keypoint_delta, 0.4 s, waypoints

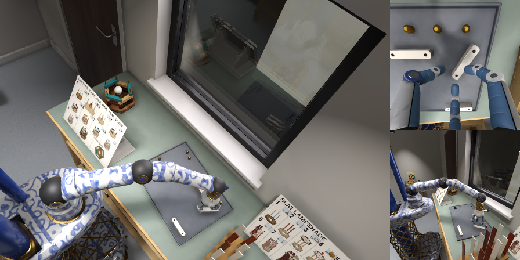R 263 1356 445, 0 100 1, 6 1 -100, 44, tips 0 -30 147, 26 15 147, -26 15 147. Base. Camera 1423, 13 83 54, 99 -15 0

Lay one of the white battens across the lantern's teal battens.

R500500501499500503500500494i500500500m500500500 B500472500
